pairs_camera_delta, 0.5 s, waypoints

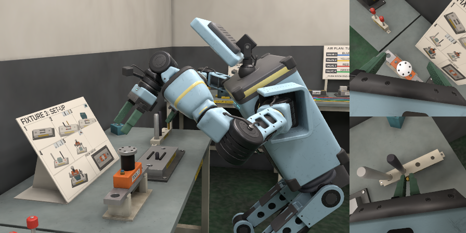R -29 18 1716, -51 75 43, 43 -22 88, 10. L -153 22 993, -58 81 -2, -32 -21 92, 110. Base. Camera 490, -1 -98 -22

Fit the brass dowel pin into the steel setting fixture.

R: position x=-28 y=+37 z=-193 rotation rx=-0.1 ry=-28.9 rz=-6.9 grip=-10 | L: position x=+0 y=+0 z=+0 | base forward=+0 left=+0 turn_left=+0.0
